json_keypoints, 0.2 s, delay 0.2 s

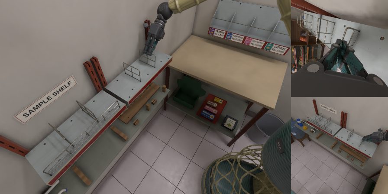R 849 -358 426, 27 67 -70, -24 -65 -72, 2. Base. Camera 617 352 951, 22 -58 -79, -96 -29 -6
{"arm": {"points": [817.1, -438.2, 509.2, 852.1, -351.0, 433.8, 846.8, -365.7, 417.6]}, "base": [0.0, 0.0, 0.000]}

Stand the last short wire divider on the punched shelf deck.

{"arm": {"points": [816.8, -436.5, 507.3, 852.1, -349.4, 431.7, 846.4, -365.3, 414.6]}}
